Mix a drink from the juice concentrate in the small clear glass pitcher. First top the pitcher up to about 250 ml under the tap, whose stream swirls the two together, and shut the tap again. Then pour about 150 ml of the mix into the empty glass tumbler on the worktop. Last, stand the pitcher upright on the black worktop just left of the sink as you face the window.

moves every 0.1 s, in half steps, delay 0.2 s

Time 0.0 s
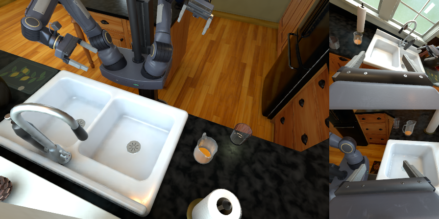C554 R426624408583556493489504401110e379577489 L535597432461540417409469527110e509602535

hold
L501504496500498500500
L503510488498496498500
L504522474498490498500
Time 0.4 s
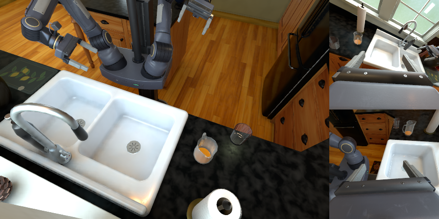C554 R426624408583556493489504401110e379577489 L535597432461540417409469527110e509602535

L507532463499484496500
L510546447497478493500
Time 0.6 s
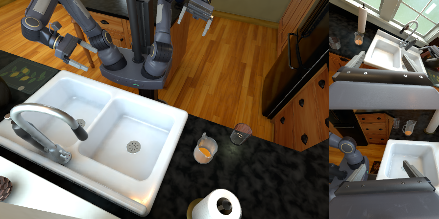C554 R426624408583556493489504401110e379577489 L535599430464539416408470525110e509602535

L511558433496474491500
L513564423498472491500
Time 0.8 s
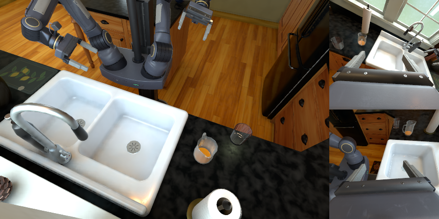C554 R426624408583556493489504401110e379577489 L536603425470540413406472519110e507601534

L515568417498472491500
L513568415498472489500
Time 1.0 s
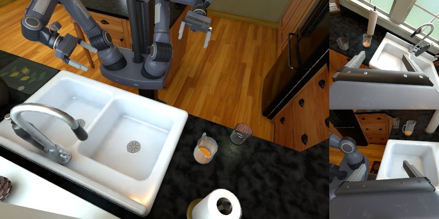C554 R426624408583556493489504401110e379577489 L538609417480539410404475510110e504599533

L510566418500474490500e526462457
L508564418500476490500
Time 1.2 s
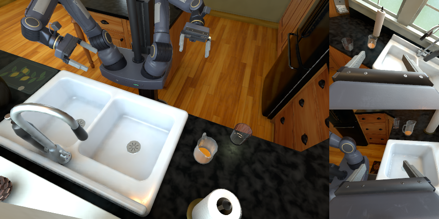C554 R426624408583556493489504401110e379577489 L539617408491539409402478500110e504596530

L509564414502476490500
L508562412504478491500
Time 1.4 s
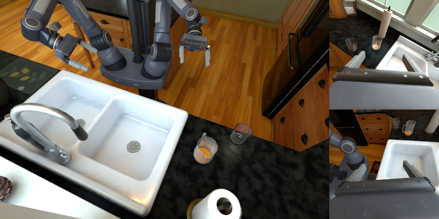C554 R426624408583556493489504401110e379577489 L540624399501540408402482491110e507592525

L505560413504480493500
L504560413504482493500
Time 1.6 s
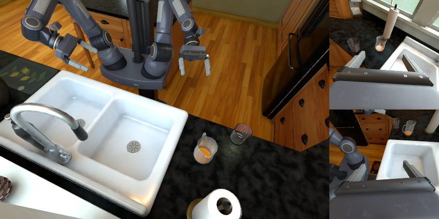C554 R426624408583556493489504401110e379577489 L541631389510541409403486482110e512586517

L502558412506484493500
L500556410508484494500
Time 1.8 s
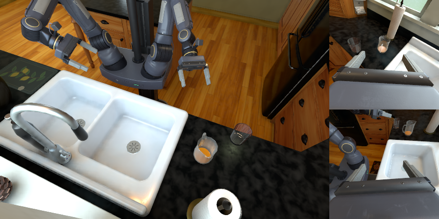C554 R426624408583556493488504401110e379577489 L542638380518542411404489475110e518581505

L500556410510484494500
L500556412511486496500
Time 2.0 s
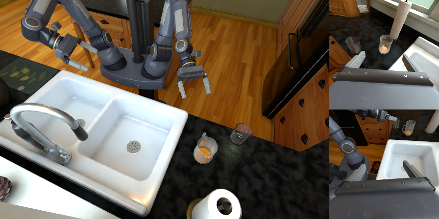C554 R426624408583556493488504401110e379577489 L542644370524544413405492470110e522577491

L499550416511488498500
L497546423509490498500
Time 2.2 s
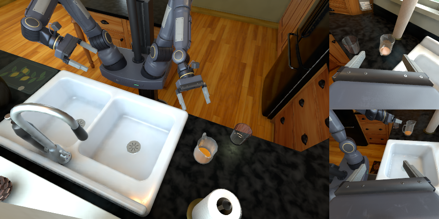C554 R426624407583556493488504401110e379577489 L542651360530547417407495464110e526575475

L495536439507494497500
L496524456506496499500
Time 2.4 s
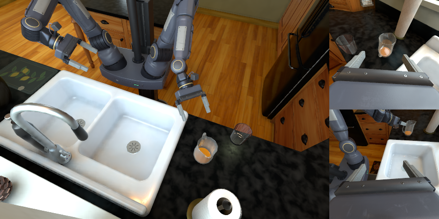C554 R426624407583556493488504401110e379577489 L542656351534550420409498459110e531577461

L496514472504496501500
R499498504 L499506485
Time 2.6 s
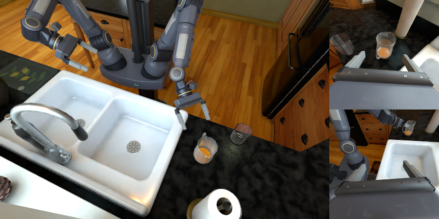C554 R426624407583556493489504401110e379577489 L542660345536552423409499458110e534580452

L499500496
hold
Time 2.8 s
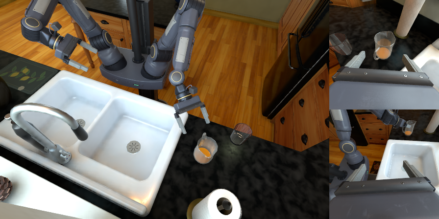C554 R426624408583556493489504401110e379577489 L541662342537553424410500456110e535582447

hold
hold
hold
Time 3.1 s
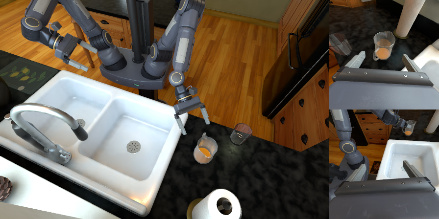C554 R426624408583556493489504401110e379577489 L541662342537553424410500456110e535582446

L499496504
hold
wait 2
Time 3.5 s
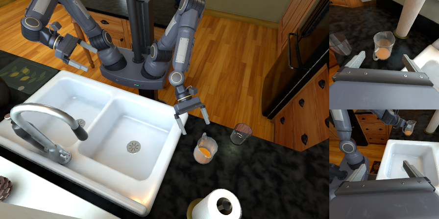C554 R426624408583556493489504401110e379577489 L541662342537553424410500456110e535582446

L505504495
L509510486500498500500
L514520473
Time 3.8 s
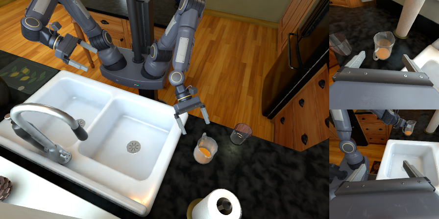C554 R426624408583556493489504401110e379577489 L541662342537553424410500456110e535582446

L520528459500498498500
L525536452e521536443
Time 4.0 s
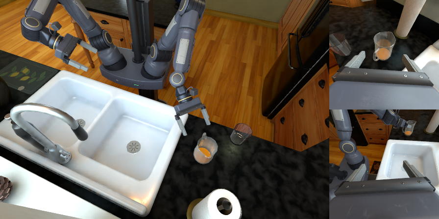C554 R426624408583556493489504401110e379577489 L542663340537553424410500456110e535583444

L528536449500498500500
L527532453
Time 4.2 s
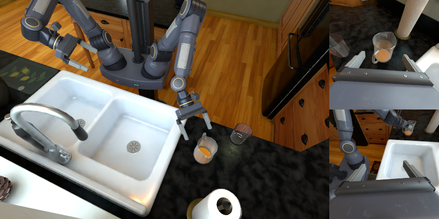C554 R426624408583556493489504401110e379577489 L544666336538553424411500455110e536585439

L522530458
L518522467498500500500
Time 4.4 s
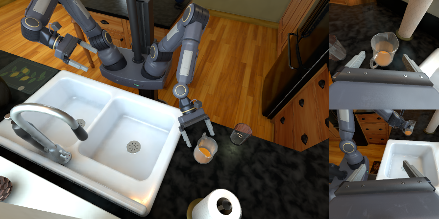C554 R426624408583556493489504401110e379577489 L547671330539553425411500454110e539589433

L512516474498500500460
L507508485498500500460
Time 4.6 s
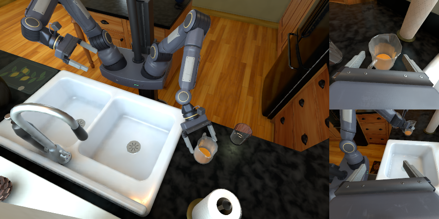C554 R426624408583556493489504401110e379577489 L550674325539554425411500454110e540593429

L504504493500500500460
L502500498500500500460
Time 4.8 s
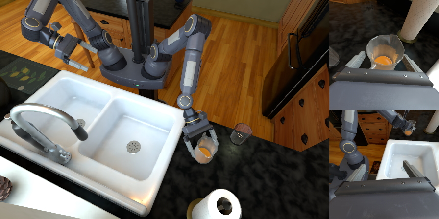C554 R426624408583556493489504401110e379577489 L552676322539553425411500454110e541595426

L500498502500500500460
L499498504500500500490
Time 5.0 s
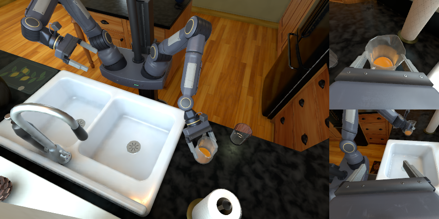C554 R426624408583556493489504401110e379577489 L552677321539553425411500454086e541596425

L500498502500500500490
L500498502500500500490
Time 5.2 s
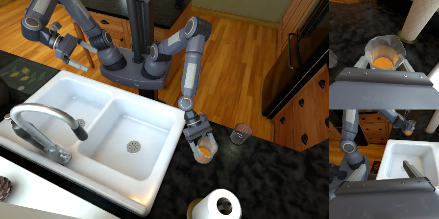C554 R426624408583556493489504401110e379577489 L552677320539553425411500454079e541596425

hold
hold
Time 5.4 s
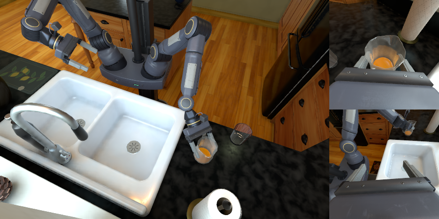C554 R426624408583556493489504401110e379577489 L552677320539553425411500454079e541596425

hold
hold
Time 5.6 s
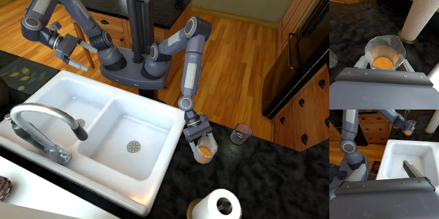C554 R426624408583556493489504401110e379577489 L552677320539553425411500454079e541596425

hold
R497500497500502502460 L497494503
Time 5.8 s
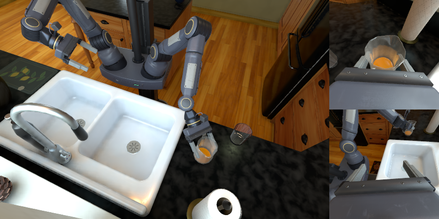C554 R426624408583556493489504401110e379577489 L552677320539553425411500454079e541596425

R494502490497504505460 L497486503
R490506481495506511460 L498474502
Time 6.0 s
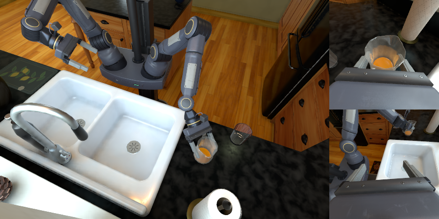C554 R426624408583556493489504401110e379577489 L552677320539553425411500454079e541596425

R484510472494510517500 L494464501498502500500
R479514458490514524460 L479460501498506500500
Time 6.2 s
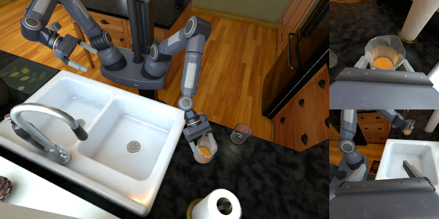C554 R426624406582557491487503401110e379577489 L552677321539554425411500454079e541596425

R475516449489516528465 L465462502500510500500
R470518444489518530500 L447464500500514500500
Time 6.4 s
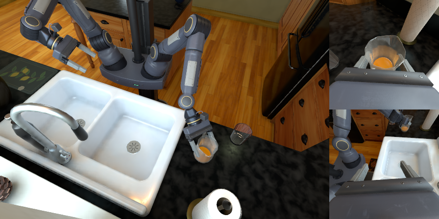C554 R424625403577562487484500401088e379577488 L552673320538553425411500455079e540594427

R470518444489518530500 L430470500498518500500
R470516444487518530500 L410476498498524500500
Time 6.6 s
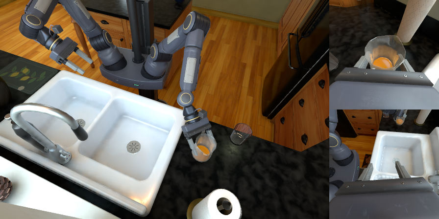C554 R422627397569569481478495403059e380577487 L548669320536553423409500458079e539592429

R468514443487520532500 L396482497500528500500
R468516443489520532500 L387490499500530500500
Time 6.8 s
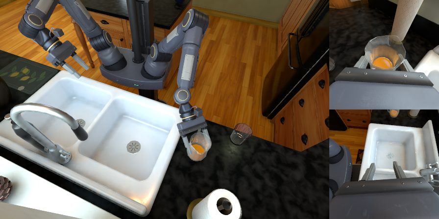C554 R418629391560576474473488404053e381577485 L541667320531553421407500464079e538591430

R470514444489518532500 L385492498500530500500
R470514444487518532500 L383494500500530500500
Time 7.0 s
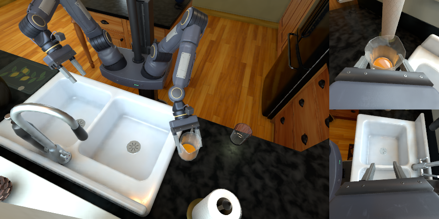C554 R415631384548581466468480407053e383577483 L530665319522553418404500474079e536590430

R469512446487518530500 L387492499500530500500
R467514445489520532500 L383490500498532500500
